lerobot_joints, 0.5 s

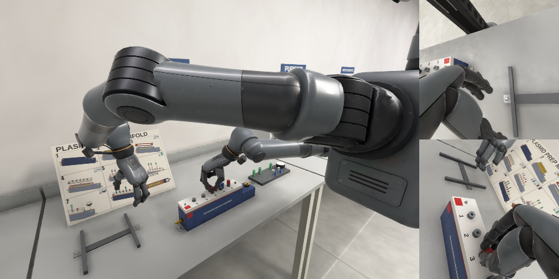R joints 52 7 -69 95 27 -68 39, 451 233 110, 2 1 -100, 60 80 2, 2, tips 16 36 123, 24 54 124, 6 56 124, -14 43 56. L joints 80 86 -110 65 -52 73 22, 525 513 135, 38 24 -90, 67 60 44, 72, tips 17 -2 124, 28 -91 125, 6 -91 125, -13 -41 67. Torso joints 727. Base. Camera -87 522 491, 84 -44 -30, -47 -88 -2
{"right_j1.pos": 51.5, "right_j2.pos": 7.2, "right_j3.pos": -69.4, "right_j4.pos": 95.2, "right_j5.pos": 27.1, "right_j6.pos": -67.9, "right_j7.pos": 38.8, "right_grip.pos": 2, "right_thumb_x.pos": 15.9, "right_thumb_y.pos": 36.2, "right_thumb_z.pos": 122.6, "right_index_x.pos": 24.2, "right_index_y.pos": 54.4, "right_index_z.pos": 123.8, "right_middle_x.pos": 5.6, "right_middle_y.pos": 55.8, "right_middle_z.pos": 123.7, "right_ring_x.pos": -13.6, "right_ring_y.pos": 42.8, "right_ring_z.pos": 56.2, "left_j1.pos": 79.6, "left_j2.pos": 85.5, "left_j3.pos": -110.2, "left_j4.pos": 64.7, "left_j5.pos": -52.5, "left_j6.pos": 73.0, "left_j7.pos": 22.2, "left_grip.pos": 75, "left_thumb_x.pos": 16.9, "left_thumb_y.pos": -2.2, "left_thumb_z.pos": 123.8, "left_index_x.pos": 27.6, "left_index_y.pos": -90.5, "left_index_z.pos": 124.9, "left_middle_x.pos": 5.6, "left_middle_y.pos": -90.6, "left_middle_z.pos": 124.8, "left_ring_x.pos": -13.1, "left_ring_y.pos": -40.6, "left_ring_z.pos": 66.5, "t1.pos": 727.3, "forward.pos": 0.0, "left.pos": 0.0, "turn_left.pos": 0.0}

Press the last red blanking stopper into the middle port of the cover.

{"right_j1.pos": 51.6, "right_j2.pos": 7.3, "right_j3.pos": -69.3, "right_j4.pos": 94.9, "right_j5.pos": 28.3, "right_j6.pos": -67.8, "right_j7.pos": 38.0, "right_grip.pos": 0, "right_thumb_x.pos": 19.0, "right_thumb_y.pos": 53.3, "right_thumb_z.pos": 116.6, "right_index_x.pos": 23.2, "right_index_y.pos": 47.3, "right_index_z.pos": 121.2, "right_middle_x.pos": 5.6, "right_middle_y.pos": 47.0, "right_middle_z.pos": 120.0, "right_ring_x.pos": -13.4, "right_ring_y.pos": 42.1, "right_ring_z.pos": 56.7, "left_j1.pos": 79.5, "left_j2.pos": 85.4, "left_j3.pos": -110.2, "left_j4.pos": 64.3, "left_j5.pos": -52.4, "left_j6.pos": 73.2, "left_j7.pos": 22.0, "left_grip.pos": 75, "left_thumb_x.pos": 17.0, "left_thumb_y.pos": -2.3, "left_thumb_z.pos": 123.8, "left_index_x.pos": 27.7, "left_index_y.pos": -90.7, "left_index_z.pos": 124.9, "left_middle_x.pos": 5.6, "left_middle_y.pos": -90.8, "left_middle_z.pos": 124.8, "left_ring_x.pos": -13.3, "left_ring_y.pos": -40.6, "left_ring_z.pos": 66.6, "t1.pos": 726.2, "forward.pos": 0.0, "left.pos": 0.0, "turn_left.pos": 0.0}
